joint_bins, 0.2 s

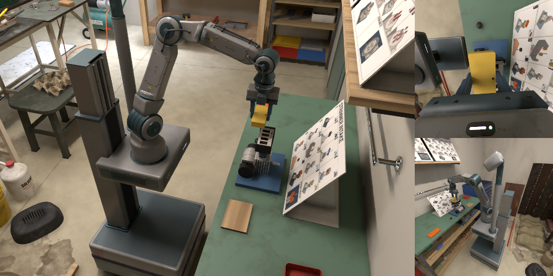R joints -61 20 -65 97 19 76 81, 505 78 249, -1 1 -100, 100 2 -1, 50. Torso joints 383. Base. Camera 621 -967 987, -23 74 -63, 96 30 0

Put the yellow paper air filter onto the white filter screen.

138 128 128 131 128 125 117 103 128 128 128 128
